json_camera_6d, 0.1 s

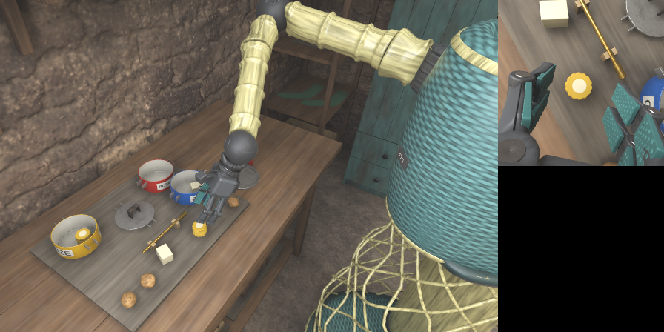R -128 125 970, -46 75 47, -24 -62 75, 67. Base. Camera 824, 4 -77 -63
{"arm": {"position": [-0.128, 0.125, 0.970], "rotation": [-0.854, -0.234, -0.464, -0.238, -0.618, 0.749], "gripper": 0.067}, "base": [0.000, 0.000, 0.000]}

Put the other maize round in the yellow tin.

{"arm": {"position": [-0.129, 0.149, 0.988], "rotation": [-0.855, -0.232, -0.463, -0.238, -0.618, 0.749], "gripper": 0.067}, "base": [0.000, 0.000, 0.000]}
